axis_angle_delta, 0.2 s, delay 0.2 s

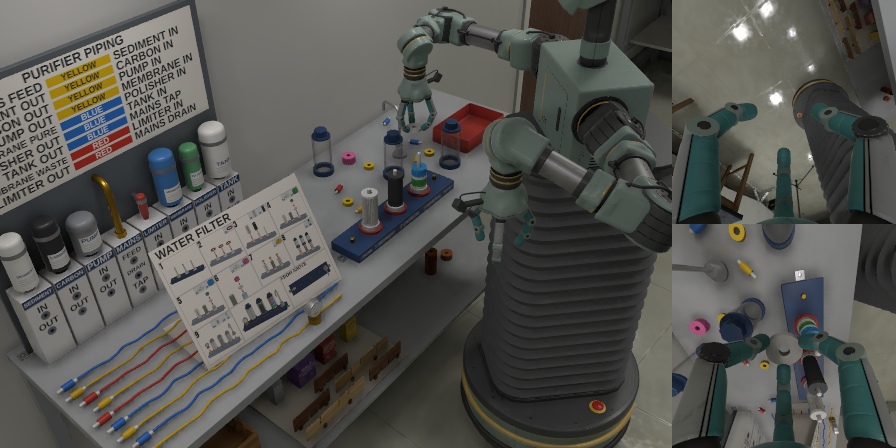R 401 -254 1013, 0 0 -100, -8 100 0, 38, tips 0 -27 146, 24 14 146, -24 13 146. L 346 434 1121, 1 0 -100, 64 -77 1, 69, tips 0 43 147, 37 -21 147, -37 -21 147. Base. Camera 694 1498 2017, -2 -80 -60, -100 8 -6

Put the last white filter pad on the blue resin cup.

right position: -0.2 1.8 -0.2; rotation: 0.00 0.00 1.00 7.9; gripper: 2.4; thumb: 0.0 0.5 -0.1; index: -0.6 -0.4 -0.2; middle: 0.7 -0.3 -0.3
left position: -0.1 -0.1 0.1; rotation: 0.19 -0.98 0.00 0.1; gripper: 7.0; thumb: 0.0 0.0 0.0; index: 0.0 0.0 0.0; middle: 0.0 0.0 0.0
base: 0.0 0.0 0.0
